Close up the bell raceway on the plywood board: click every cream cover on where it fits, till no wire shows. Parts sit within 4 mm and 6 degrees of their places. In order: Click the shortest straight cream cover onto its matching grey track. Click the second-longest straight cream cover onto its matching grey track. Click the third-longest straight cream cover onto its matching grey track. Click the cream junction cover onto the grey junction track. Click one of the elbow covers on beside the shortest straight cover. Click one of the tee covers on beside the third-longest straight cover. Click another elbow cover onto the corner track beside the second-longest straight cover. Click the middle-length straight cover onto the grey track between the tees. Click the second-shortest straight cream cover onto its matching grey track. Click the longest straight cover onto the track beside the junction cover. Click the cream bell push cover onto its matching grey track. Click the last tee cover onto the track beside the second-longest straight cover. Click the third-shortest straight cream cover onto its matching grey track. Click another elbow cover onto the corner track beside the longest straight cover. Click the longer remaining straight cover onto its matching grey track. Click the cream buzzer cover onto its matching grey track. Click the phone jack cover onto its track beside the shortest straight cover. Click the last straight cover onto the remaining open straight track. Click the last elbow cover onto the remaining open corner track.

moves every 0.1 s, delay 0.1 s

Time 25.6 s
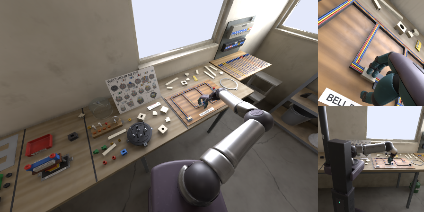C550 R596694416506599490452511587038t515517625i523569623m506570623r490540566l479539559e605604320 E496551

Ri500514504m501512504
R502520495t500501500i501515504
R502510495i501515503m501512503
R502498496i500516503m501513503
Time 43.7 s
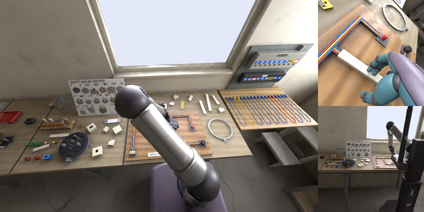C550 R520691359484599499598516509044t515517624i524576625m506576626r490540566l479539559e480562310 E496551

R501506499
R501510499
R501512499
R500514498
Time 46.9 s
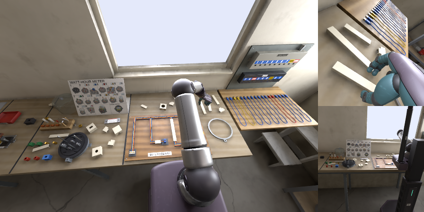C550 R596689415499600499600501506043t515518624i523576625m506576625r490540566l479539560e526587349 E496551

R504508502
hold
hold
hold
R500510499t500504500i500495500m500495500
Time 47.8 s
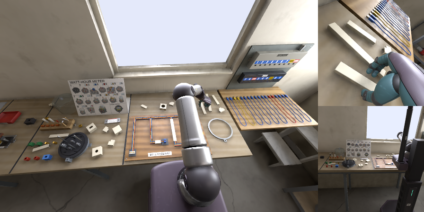C550 R598697416500600500600500506035t515522624i523571625m506571625r490540566l479539560e528596351 E496551

Rt500504500i500495500m500495500
Rt500505500i500495500m500495500
Rt500505500i500495500m500495500
Rt500505500i500495500m500495500
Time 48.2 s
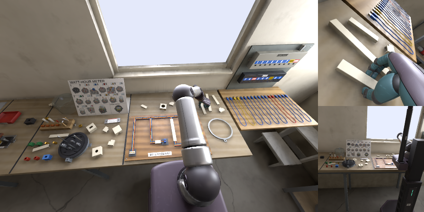C550 R598700417500600500600500506024t515526625i523565625m506565625r490540566l479539560e529598352 E496551

Rt500501500i500499500m500499500
Rt501509497i500496498m500497498r500500499l500501499
Rt501518494i499493497m500494496r500500497l501500497
R500499499t502523492i499490496m500491495
R500495499t502521493r500500497l501500497
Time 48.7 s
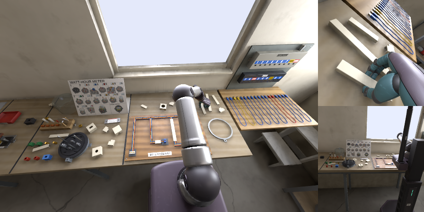C550 R598700416500600500600500506019t515529624i524563625m506563625r490540565l479539559e529598352 E496551

R499484498i498489497m499490497r500500497l501500497
R495473496
R482465490501500499500i498490497r500500497l500500498
R467463483501500498500r500500497l500500498
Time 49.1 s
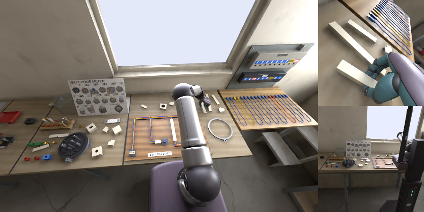C550 R597696416500600500600500506018t515530624i524563625m506563625r491540561l480539555e528594351 E496551

R450468476500500497500
R440476470500500497500m500490496r499501497l500501498
R434486466500500497500
R432492465500500497500
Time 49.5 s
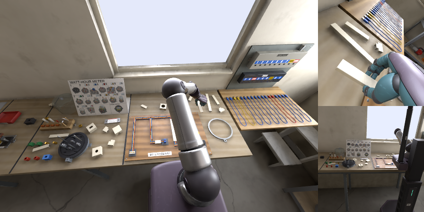C550 R582684409503600501600497507018t515530624i523563625m506563625r491540558l479539553e512582344 E496551

R432496465e447487467
R431498465499500498500r500501499l500501499e450490465
R432499464499500497500e453492463
R432500464500500497500
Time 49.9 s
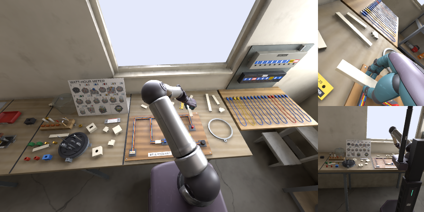C550 R558682397506600501600494507018t515529624i524563625m507563625r490541557l479540552e493577333 E496551

R432500465500500497500
R432500465r500502499l500501500
R432499465500501498500
R432500465500500498500
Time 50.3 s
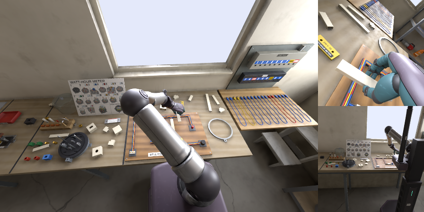C550 R534682386510599501599490507018t515529624i524563625m507563625r490542556l478541551e477575318 E496551

R432500465500500497500
R432500465500500497500
R433501465
R434502466499500498500
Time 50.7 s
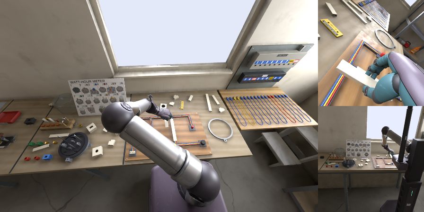C550 R510683374514599502599486506018t515530624i524563625m507563625r490543556l478542551e466576303 E496551

R441507469499500498500
R449512474500500498500
R464518481500500498500
R479521488
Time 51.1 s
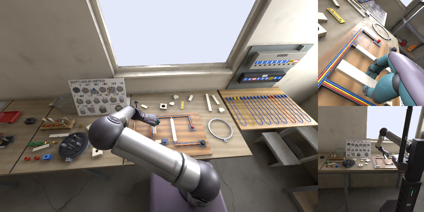C550 R488685363517599501598483506018t515529624i524563625m507563625r490543556l478542551e460579293 E496551

R491516494
R497509497
R500502499
hold
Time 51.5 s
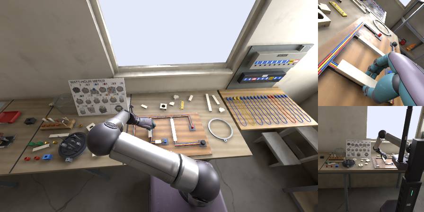C550 R483691360518598501598482506018t515529624i524563625m507563625r490543556l478542551e458584291 E496551

hold
hold
R502504499500501499500
R502509499
R502511499500501498500
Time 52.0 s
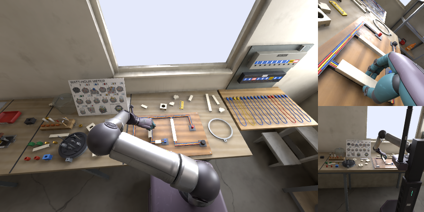C550 R483692360518598501598482506018t515529624i524563625m507563625r490543556l478542551e457585292 E496551

R502508500
R503504500
R504501500
R506500499
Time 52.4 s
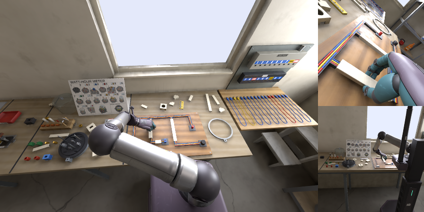C550 R483694360520598501598480505018t515529624i524563625m507563625r490543556l478542551e457588293 E496551

R506499499500500501500
R505499499500500504500
R504500499499500508500
R505502499499500511500
